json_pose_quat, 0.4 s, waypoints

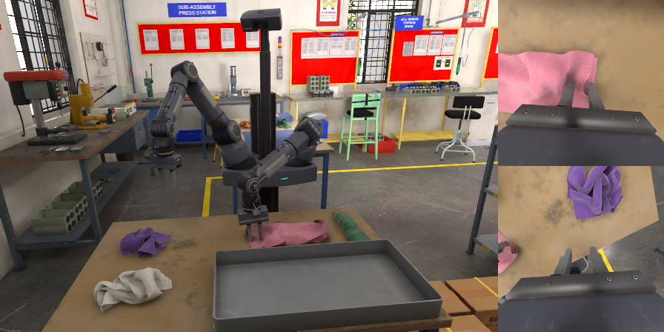R 399 -440 208, 0 0 -100, -42 -91 0, 35. L 507 -114 16, 0 9 -100, 1 -100 -9, 25. Base. Camera 1583 -213 665, -95 7 -32, 8 100 -3
{"right": {"position": [0.399, -0.440, 0.208], "rotation": [0.002, -0.977, 0.214, 0.002], "gripper": 0.035}, "left": {"position": [0.507, -0.114, 0.016], "rotation": [0.047, -0.999, -0.007, 0.000], "gripper": 0.025}, "base": [0.000, 0.000, 0.000]}

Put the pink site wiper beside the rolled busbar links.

{"left": {"position": [0.506, -0.108, 0.013], "rotation": [0.085, -0.996, -0.007, 0.000], "gripper": 0.007}, "base": [0.000, 0.000, -0.001]}
